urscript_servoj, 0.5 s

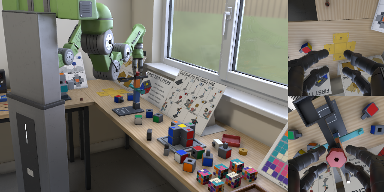R joints -18 31 66 15 121 147 96, 601 -23 255, 0 1 -100, 73 69 1, 36, tips 19 -26 147, 18 26 147, -18 25 147, -18 -26 147. L joints 15 -3 89 46 121 146 -12, 565 328 309, 33 9 -94, 42 88 23, 26, tips 19 21 146, 18 -21 146, -18 -21 147, -18 21 146. Torso joints 666. Base. Camera -825 -1107 680, 77 56 -31, 59 -81 3
servoj([-0.3208, 0.5441, 1.1515, 0.2666, 2.1177, 2.5580, 1.6795]) # right
rq_move(183) # right
set_thumb([0.019, -0.026, 0.147]) # right
set_index([0.018, 0.026, 0.147]) # right
set_middle([-0.018, 0.025, 0.147]) # right
set_ring([-0.018, -0.026, 0.147]) # right
servoj([0.2596, -0.0451, 1.5488, 0.8037, 2.1080, 2.5566, -0.2013]) # left
rq_move(202) # left
set_thumb([0.019, 0.021, 0.146]) # left
set_index([0.018, -0.021, 0.146]) # left
set_middle([-0.018, -0.021, 0.147]) # left
set_ring([-0.018, 0.021, 0.146]) # left
set_torso([0.666])
set_base([0.000, 0.000, 0.0000])

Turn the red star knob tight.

servoj([-0.3237, 0.5624, 1.1814, 0.1989, 2.1358, 2.5290, 0.6021]) # right
set_index([0.018, 0.025, 0.147]) # right
set_middle([-0.018, 0.026, 0.147]) # right
set_ring([-0.018, -0.026, 0.146]) # right
servoj([0.2596, -0.0403, 1.5601, 0.7901, 2.1041, 2.5616, -0.2053]) # left
set_index([0.018, -0.021, 0.147]) # left
set_torso([0.663])
set_base([0.000, 0.000, -0.0002])
